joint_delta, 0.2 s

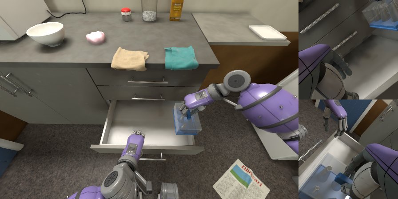R joints 57 50 -30 107 86 -79 -58, 430 -184 740, 0 0 -100, -1 100 0, 8, tips 16 37 123, 23 60 124, 6 60 124, -10 43 56. L joints 12 27 -49 131 -40 -60 54, 314 40 658, 27 -5 -96, -95 16 -27, 38, tips 15 -20 125, 21 -73 126, 4 -74 126, -13 -74 121. Torso joints 322. Base. Head 0 54. Camera 187 0 1192, 58 0 -81, 0 -100 0

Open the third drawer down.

R482488491480483521477492t504531484i498482492m499485492r500500500 L529555527520550551494504t500501500i500499500m500499500r500499500 B500500500
